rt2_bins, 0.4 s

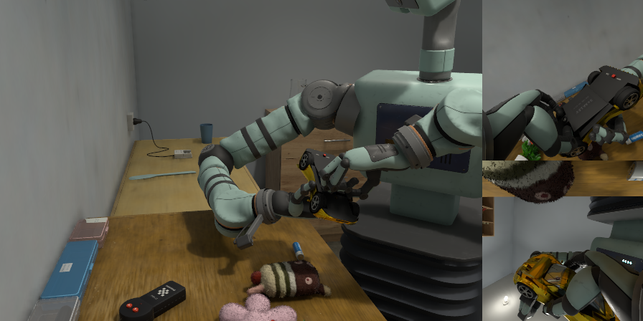R 408 -67 159, 28 68 67, -73 61 -32, 55, tips 10 4 104, 16 72 105, 3 72 105. L 429 -43 164, -4 -45 -89, -73 62 -28, 12, tips 14 -22 91, 15 -57 91, 5 -36 62. Camera 1019 190 397, -78 -56 -27, -58 81 0

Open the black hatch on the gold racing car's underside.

0 128 128 128 128 128 128 127 129 129 128 128 128 128 128 128 128 128 128 128 128 128 128 241 128 125 128 128 133 128 128 128 128
